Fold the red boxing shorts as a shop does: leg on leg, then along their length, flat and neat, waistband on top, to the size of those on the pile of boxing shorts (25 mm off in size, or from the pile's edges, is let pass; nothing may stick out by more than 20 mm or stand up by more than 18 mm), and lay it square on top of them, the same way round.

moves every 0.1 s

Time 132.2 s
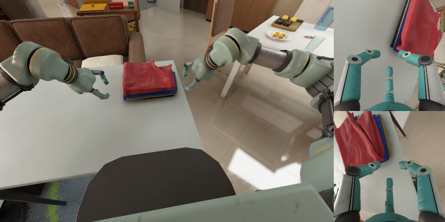C552 R526596369465585540559553439047t500468647i527516647m472516647e609554315 L432596354520585549536447577048t500532647i528484646m473484647e373564276 E491552

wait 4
R500499499 L500499499
hold
hold
L500499500t500497501i499500501m500500501
R500499499 Lt500484502i495501503m503502504
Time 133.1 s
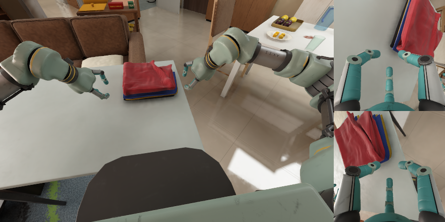C552 R526596369465585540558553439047t500468647i527516647m472516647e609554315 L432596354520585549536447577047t500530647i528484647m472484647e373564276 E491552

Lt500463499i495500508m508505507
Lt500446488i488503507m510506507
Lt500453483i489503505m509506504
Lt500471485
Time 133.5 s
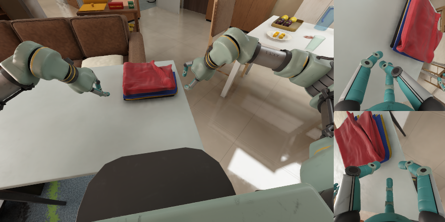C552 R526596369465585540558553439047t500468647i527516647m472516647e609554315 L432596354520585549536447577031t500476637i518485655m481489655e373564276 E491552

Lm504503500
Lt500498499i489507497m511506497
Lt500506503i455530461m547527460
Lt500518505i452532400m549528398
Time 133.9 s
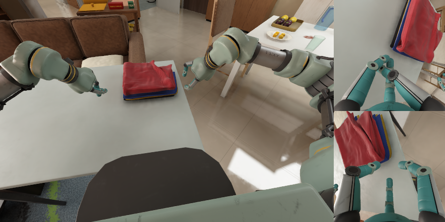C552 R526596369465585540558553439047t500468647i527516647m472516647e609554315 L432596354520585549536447577011t500473634i498499647m502511642e373564276 E491552

Lt500525503i485510376m515506374
Lt500527503i507494385m491478392
Lt500528514i510489397m484473411
Lt500532523i512490400m486475416
Lt500529526m487476417
Li512490401m486476416
Rt500503501i500500501m501499501 Lt500529527m483475416
Rt500516502i496499504m500500505 Lm482476416
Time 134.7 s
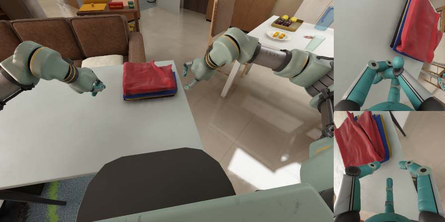C552 R526596369465585540558553439047t500469647i527516647m472516647e609554315 L432596354520585549536447577036t500467605i486509623m515524606e373564276 E491552

Rt500537498i491498507m508495507 Lm484476416
Rt500554488i488497507m510493507 Lt500528528i513490402m484477417
Rt500547484i489497504m511493504 Lt500528528
Lm480476416
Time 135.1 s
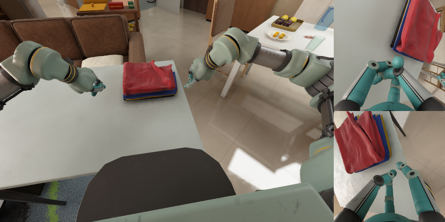C552 R526596369465585540558553439028t500519641i519515655m479512655e609554315 L432596354520585549536447577036t500466605i486509623m515524606e373564276 E491552

Ri495498500 Lt500528527i514490403m482476417
Rt500502498i489494497m512493496 Lt500532531m482477417
Rt500495502i455471461m546473462 Lt500528529
Rt500484504i453468400m550472400 Lt500527528m479476416
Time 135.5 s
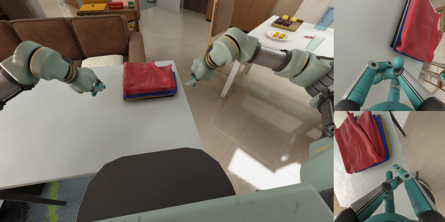C552 R526596369465585540558553439012t500529634i504506651m494501650e609554315 L432596354520585549536447577037t500466605i486509623m515524606e373564276 E491552

Rt500477503i485489376m515495374 Lt500526526i515490404m481476417
Rt500472504i508505382m489518391 Lt500528527m481477417
Rt500472513i511513392m487523410 Lt500530529i515490405m480478417
Rt500470522m484523413 Lm477476416
Rt500472525m486523414 Lm480476417
Ri514511397m486522415 Li516490406m480478417
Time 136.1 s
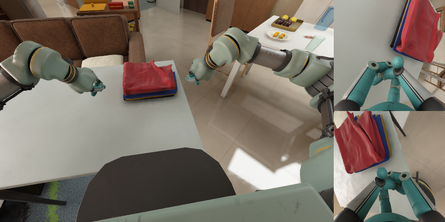C552 R526596369465585540558553439034t500533605i486491626m514478608e609554315 L432596354520585549536447577036t500467603i485509622m515524605e373564276 E491552

Rm483523414 Lt500528529i506496411m489482422
Rt500472527m485523414 Lt500548542i491506438m509497456
Rt500472527i515511398m484522415 Lt500581549i494505487m503495500
Rt500468531m481523414 Lt500600546i528485528m468477540
Rt500469531m483523415 Lt500606541i579454528m418448545
Ri516511399m483522415 Lt500603529i573455521m417443534
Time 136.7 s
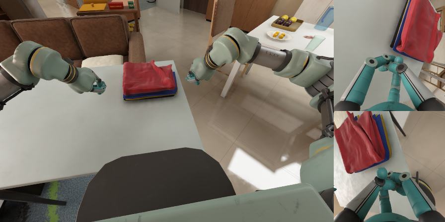C552 R526596369465585540558553439034t500533604i486491626m514478608e609554315 L432596354520585549536447577010t500503645i514501649m485515642e373564276 E491552

Rm480523414 Lt500572502i556459500m439448505
Rt500468531i516511400m482523415 Lt500526493i528482491m471475491
Rt500469529m482522415 Li513491494m489487494
Rt500469530i506504405m492516421 Lt500507498m498493498
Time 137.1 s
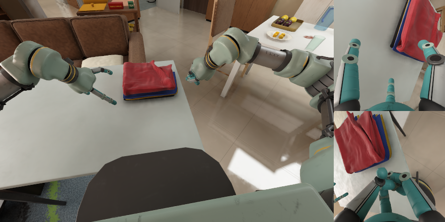C552 R526596369465585540558553439034t500533604i486491626m514478608e609554315 L432596354520585549536447577142t500579646i570461649m425463648e373564276 E491552

Rt500448541i487492428m504507441 Li502498499
Rt500423548i488490474m506503488 Lm502498500
Rt500399544i515507516m477519532
Rt500387539i564536531m425549546
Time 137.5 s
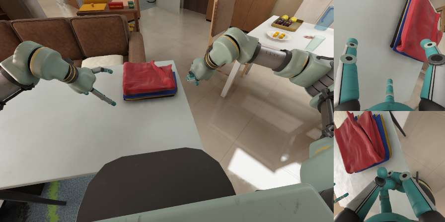C552 R526596369465585540558553439032t500532615i489491630m512477613e609554315 L432596354520585549536447577142t500582646i573459647m427460647e373564276 E491552

Rt500391531i576545521m417555536 Li499500500m501500499
Rt500417509i562541505m434551510 Lt500500501
Rt500471493i538526491m465529490
Rt500489497i518513493m485515493
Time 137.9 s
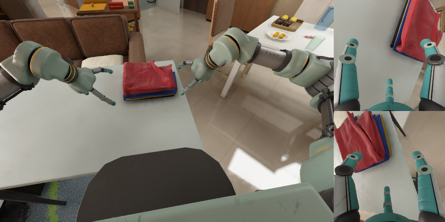C552 R526596369465585540558553439134t500424648i564533651m430532650e609554315 L432596354520585549536447577142t500582646i572459648m429460647e373564276 E491552

Rt500501498i504505498m499507498 Lt500495500i495502499m504502500
Rt500508500i498500500m504501500 Li495503499m505502500
R499499500500500499500t500510500i497499500 Lm505502500
R499499500499500499500t500506500m503500499 L501499499499500501500t500497500i498501499m504502500
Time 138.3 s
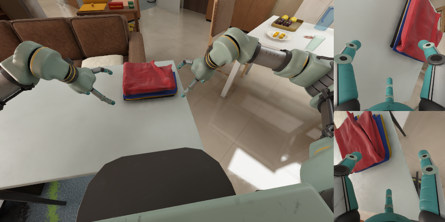C552 R526596369465585540559553439137t500427646i568538649m430538648e609554315 L432596354520585549536447577137t500577647i566462647m433462647e373564276 E491552

R498499500i500500499 L502499500t500497500i497502500m504502500
R498499500498500499500t500501500i503502499m502500499 L502499501498500501500t500497500i496502500m504502500
R497499500498500499500i504503499m502499500 L503499501497500500500t500497500i496502500m504502500
R497498501498500499500m503499500 L503498501497500500500t500497500i496502500m504502500
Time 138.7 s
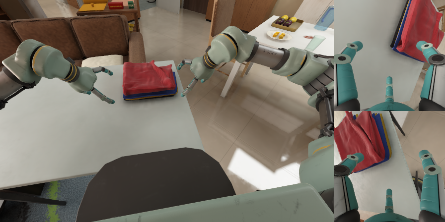C552 R525596370467586538559551438136t500430646i570540648m433538647e607553316 L432596355519586547536449578128t500573647i562464647m438465647e374563278 E491552

R496498501497500499500t500501500i501501499m503499500 L504498502497500500500t500497500i496502500m504502500
R495498502497500498500t500496500m503499499 L504498503497500501500t500497500i496502500m504502500
R494498502496500498500m503499499 L504498504496500501500t500497500i496502500m504502500
R494498503496501498500m504498499 L505499504495500501500t500497500i496502500m504502500
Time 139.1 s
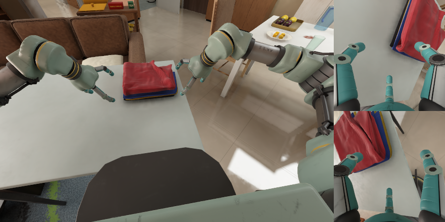C552 R523596370468588535560548436135t500427646i571541647m437536647e605552318 L434596356519588544536452580119t500569647i558466647m443467647e376562280 E491552

R493498503496501498500m505498500 L505499505495499500500t500497500i496502500m504502500
R493499503495501498500t500499500m505497500 L506499505495499500500t500497500i496502500m504502500
R493499503495500498500m505497500 L506499505495499501500t500496500i496502500m504502500
R492499504495500498500m505497500 L506499506495500501500t500496500i496503500m504502500
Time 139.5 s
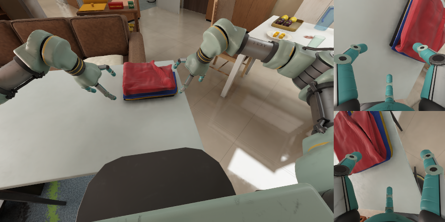C552 R521596372470590531561543433132t500426646i571541647m442533646e600551320 L435597358518590539536457583109t500565647i553469647m447469647e379561284 E491552

R492499504496500498500m505497500 L506498506495500501500t500496500i496503500m504502500
R492499504496501498500m505497500 L506498506495500501500t500496500i496503500m504502500
R492499504496501497500m505497500 L506499506495499501500t500496500i496502500m504503500
R492499505495501497500m505497500 L506499507495499501500t500496500i496502500m504503500
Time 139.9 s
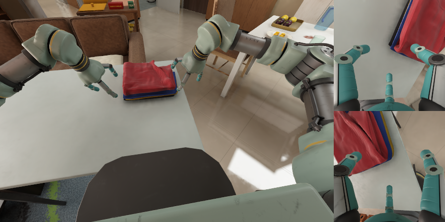C552 R519597373473593526561538430128t500425646i571541647m448530646e596549323 L437597360517593533536463585099t500560647i549472647m452472647e382559288 E491552

R491499505495500498500m505497500 L506499507495499501500t500496500i496502500m504503500
R491499505495500498500m505497500 L506499507495500501500t500496500i496502500m504502500
R491499505496500498500m505497500 L506500507495500501500t500496500i496503500m504502500
R491499505496500498500m505497500 L506499508495500500500t500496500i496503500m504502500
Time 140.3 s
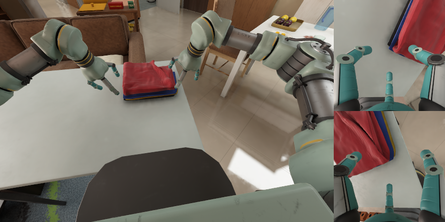C552 R516597375475595521562532428124t500425646i571541647m454527646e590548325 L439597362516595528536468588089t500555647i544474647m456475647e386557292 E491552

R491500505496501498500m505497500 L506499508495499500500t500496500i496503500m504502500
R491500505495501498500m505497500 L506499508495499501500t500496500i496502500m504502500
R491499506496501497500m504497500 L507500508495499501500t500495500i496502500m504503500
R491499506496500497500m504497500 L507499508495500501500t500495500i496502500m504503500
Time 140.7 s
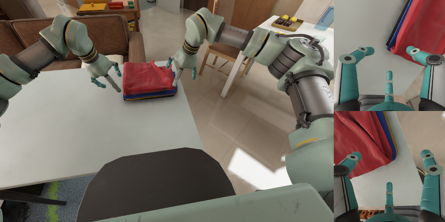C552 R513597377478596516562527426119t500425646i571541647m459523646e584547328 L441597365515596522535474590079t500550647i540477647m460477647e391555296 E491552

R491499506496500498500m504498500 L507500508495500501500t500495500i496502500m504503500
R491500506496500498500m504498500 L506500508495500501500t500495500i496502500m505502500
R491501506496500498500m504498500 L506501508t500495500i495502500m505502500
R491502506m504498500 L507501509t500495500i495503500m505502500
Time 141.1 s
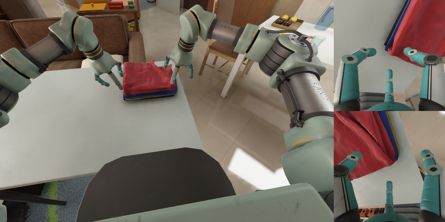C552 R510598379481597512563521425116t500425646i571541647m463521646e578545330 L443598368515597517536479591068t500544647i536479647m465480647e396553300 E491552

R490503506m504498500 L507503509t500495500i495503500m505503500
R490505506m504498500 L507505509500500500500t500495500i495503500m505503500
R490506507m504498500 L506506509t500495500i495503500m505503500
R490507507m504498500 L506507509t500495500i495503500m505503500
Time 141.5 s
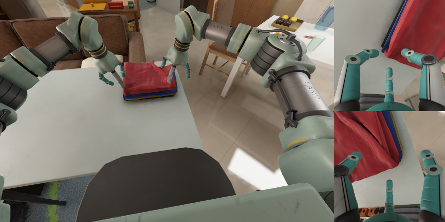C552 R507599382481598510563520425113t500425646i571541647m468519646e572546331 L445600371515598516536480591055t500538647i530483647m471483647e400553302 E491552

R491507506m504498500 L506507509t500495500i495503500m505503500
R492507505m504498500 L505506508t500495500i495503500m505503500
R493506505m504498500 L505506507t500495500i495503500m505503500
R494505504m504498500 L505505506t500495500i495503500m505503500
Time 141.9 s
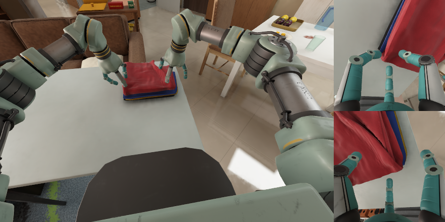C552 R504602384481598510563520425110t500425646i571541647m472516646e569547331 L447602374515598516536480591042t500532647i524486647m477486647e403554304 E491552

R495503503m503498500 L504504505t500495500i495503500m505503500
R496502502m503498500 L503503503t500495500i495503500m505503500
R497501501m503498500 L503501502t500495500i495503500m505503500
R498501501m503498500 L502501501t500495500i495503500m505503500
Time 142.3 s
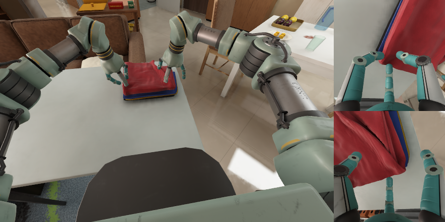C552 R502603385481598510563520425107t500425646i571541647m476514646e566548332 L448604376515598516536480591030t500526647i519489647m482489647e405555305 E491552

R499500500m503498500 Lt500495500i495503500m505503500
Rm503498500 Lt500495500i495503500m505503500
Rm503498500 Lt500495500i495503500m505503500
Rm503498500 Lt500495500i495503500m505503500
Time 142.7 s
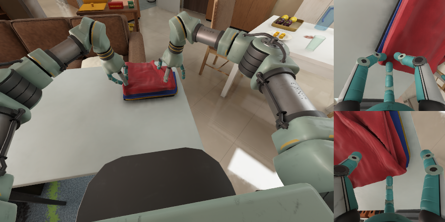C552 R502604386481598510563520425104t500425646i571541647m479512646e566548332 L448604377515598516536479591017t500520647i513492647m488493647e405555305 E491552

Rm503498500 Lt500495500i495503500m505503500
Rm504498500 Lt500495500i495503500m505503500
Lt500495500i495503500m506503500
Rm504498500 Lt500495500i494503499m505503499
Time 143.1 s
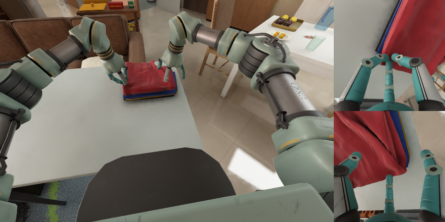C552 R502604386481598510563520425101t500425646i571541647m483510646e566548332 L448604377515598516536479591005t500514647i508495647m493496648e405555305 E491552

Rm504498500 Lt500495500
Rm504498500 Lt500494500i496502499
Rm504498500 Lt500494500
Rm504498500 Lt500497499i496502498
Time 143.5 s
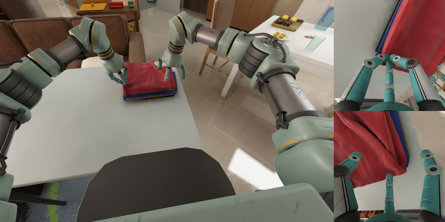C552 R502604386481598510563520425098t500425646i571541647m487508646e566548332 L448604377515598516536479591000t500509648i507496648m494497648e405555305 E491552

Rm504498500 Lt500495497i492504496m507504496
Rm504497500
Rm504497500
Rm504497500
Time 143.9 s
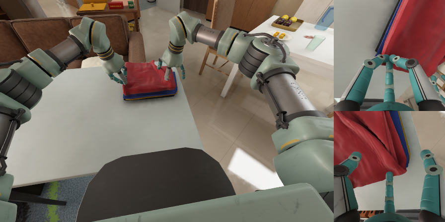C552 R502604386481598510563520425095t500425646i571541647m491505647e566548332 L448604377515598516536479591000t500508647i506497648m494497648e405555305 E491552

Rm504498500
Rt500506501i498499500m501499499
Rt500517501i493496502m505497497
Rt500514500i497498500m502499500 Li493504496
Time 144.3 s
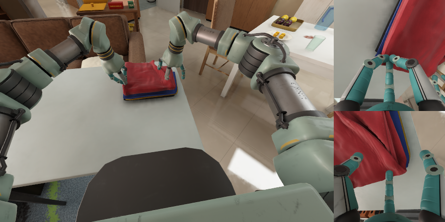C552 R502604386481598511563520425086t500432647i569539647m495503646e566548332 L448604377515598516536479591000t500508647i506497648m494497648e405555305 E491552

Rt500512499i497499499 Li494504496
Rt500508499
Rt500508500i498499499
Rt500506500i497498499 Lm506504496
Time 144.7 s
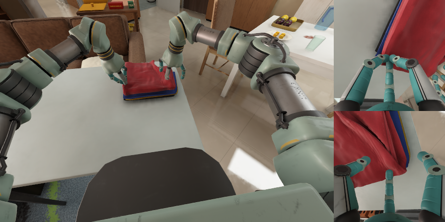C552 R502604386481598511563520425073t500446646i565538647m496502647e566548332 L448604377515598516536479591000t500508647i506497648m494497648e405555305 E491552

Rt500505500i496498500
Rt500505500i496498500
Rt500505500i495497500
Rt500505500
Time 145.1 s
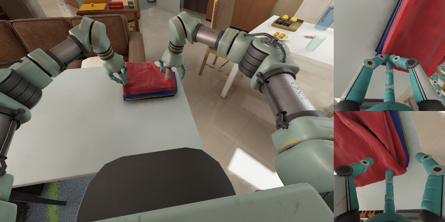C552 R502604386481598511563520425065t500452647i560535647m496502647e566548332 L448604377515598516536479591000t500508647i506497648m494497647e405555305 E491552

Rt500505500i496497500
Rt500505500i495497500 Li495504497
Rt500505500i495497500
Rt500505500i495497500 Lm505503497
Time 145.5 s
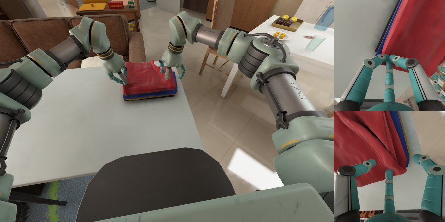C552 R502604386481598511563520425057t500458647i555531646m496502647e566548332 L448604377515598516536479591000t500508647i506497648m494497647e405555305 E491552

Rt500505500i495497500
Rt500505500i495497500
Rt500505500i495497500
Rt500505500i495497500
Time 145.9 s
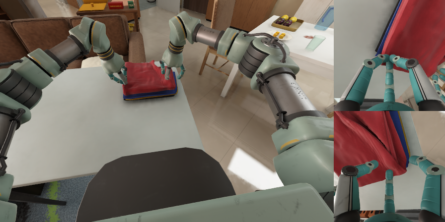C552 R502604386481598510563520425049t500464647i549528646m496502647e566548332 L448604377515598516536479591000t500508647i506497648m494497647e405555305 E491552

Rt500505500i495497500
Rt500505500i495497500
Rt500505500i495497500
Rt500505500i495498500 Lt500496498
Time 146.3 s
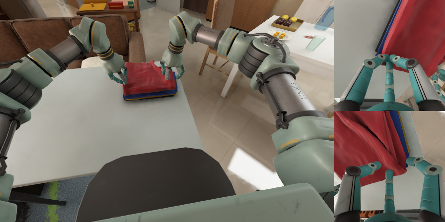C552 R502604386481598510563520425040t500470647i544525646m496502647e566548332 L448604377515598516536479591000t500508647i506497648m494497647e405555305 E491552

Rt500505500i495498500
Rt500505500i496498500
Rt500505500i496497500
Rt500505500i496497500
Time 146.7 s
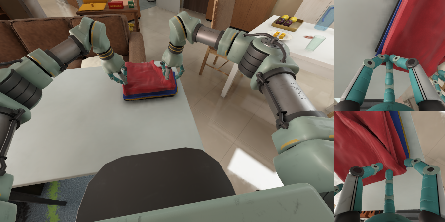C552 R502604386481598510563520425033t500476647i539523646m496502647e566548332 L448604377515598516536479591000t500508647i506497648m494497647e405555305 E491552

Rt500505500i496497500
Rt500505500i496498500
Rt500505500i496498500
Rt500505500i496498500 Li496503497
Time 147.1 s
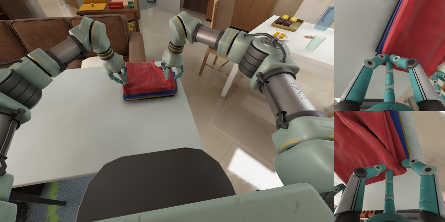C552 R502604386481598511563520425025t500482647i534520646m496502647e566548332 L448604377515598516536479591000t500508647i506497648m494497647e405555305 E491552

Rt500505500i496498500
Rt500505500i496498500 Lm504503497
Rt500505500i496498500
Rt500505500i496498500
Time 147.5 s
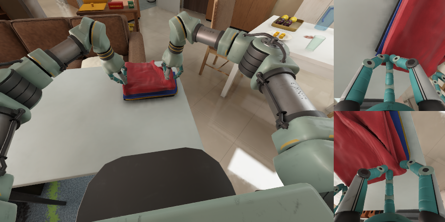C552 R502604386481598511563520425018t500488647i530518646m496502647e566548332 L448604377515598516536479591000t500508647i507497647m494497647e405555305 E491552

Rt500505500i496498500
Rt500506500i496498500
Rt500506499i496497500
Rt500505499i496497500
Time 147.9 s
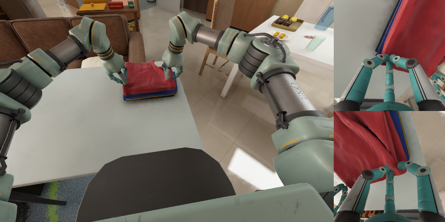C552 R502604386481598511563520425013t500492648i526515646m496504647e566548332 L448604377515598516536479591000t500508647i507497647m493497647e405555305 E491552

Ri496497500
Ri496498500
Ri496498500
Ri496498500
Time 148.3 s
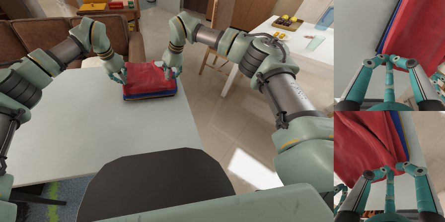C552 R502604386481598510563520425009t500493648i521512646m496505647e566548332 L448604377515598516536479591000t500508647i507497647m493497647e405555305 E491552

Ri496498500
Ri496498500
Ri496498500
Ri496498500
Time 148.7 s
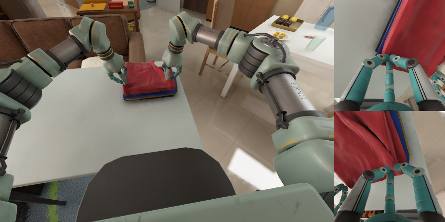C552 R502604386481598511563520425006t500493648i517510647m496505647e566548332 L448604377515598516536479591000t500508647i507497647m493497647e405555305 E491552

Ri496497500
Ri496497500
Ri496497500
R500500499i495498500 L500500499m505504497
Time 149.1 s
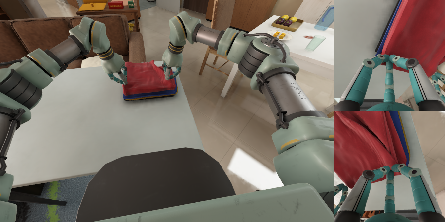C552 R502604386481598511563520425002t500493648i512507647m496505647e566548332 L448604377515598516536479591000t500508647i507497647m493497647e405555305 E491552

R500502499i495498500 L500501499
R500506499i495498500 L500506499
R500510498i495497500 L500510498
R501514498i494497499 L500514498
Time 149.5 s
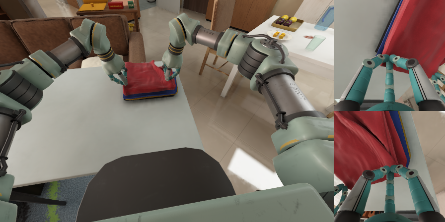C552 R502606386481598511563520425000t500493648i509505648m495505648e566549332 L448606377515598516536480591000t500508647i507497647m493497647e405556305 E491552

R501515498t500505497i496497497m504495497 L500515499
R501516499t500513493i486492490m514489490 L500515499t500489494i485509490m515509490
R500516499t500524485i473485478m527482477 L500516499t500478486i472517477m529517477
R500516499t500532475i464480464m536477462 L500515499t500470477i463521462m537522462
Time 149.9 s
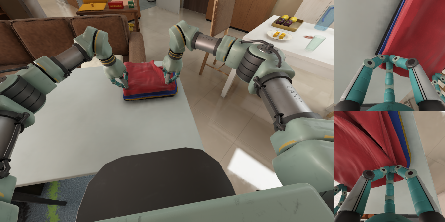C552 R502611386481598510563520425000t500495647i507504646m496505647e566553332 L448611377515598516536480591000t500507646i505498647m495498646e405560305 E491552

R500515499i465480465 L500515499
R500513499 L500513498i464520463
R501510498t500530477i465481466 L501510498m537520463
Rm534477463 L500506499i464520463
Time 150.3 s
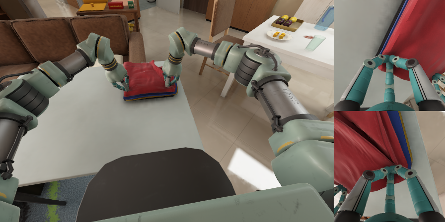C552 R502616386481598510563520425000t500496646i507503646m497505646e565556332 L448616377515598516536479591000t500507646i505498646m495498646e406562305 E491552

R501502499 Lt500471479
L500501499i463520463
hold
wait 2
R500502499 L500502499
